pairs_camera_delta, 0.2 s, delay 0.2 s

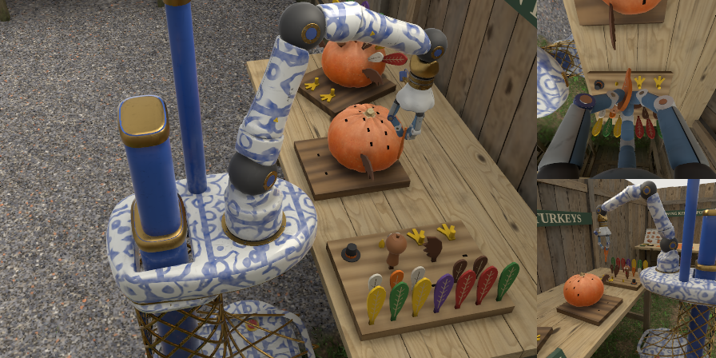R 350 -116 1468, -6 74 67, 94 26 -20, 1, tips 0 -11 145, 5 5 143, -5 5 143. Base. Camera 1230, 0 -73 -68

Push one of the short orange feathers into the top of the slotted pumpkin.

position x=-25 y=-65 z=+54 rotation rx=+1.7 ry=-10.8 rz=-12.0 grip=+21 thumb thumb_x=+0 thumb_y=+23 thumb_z=-15 index index_x=-24 index_y=-16 index_z=-22 middle middle_x=+25 middle_y=-16 middle_z=-22 | base forward=+0 left=+0 turn_left=+0.0
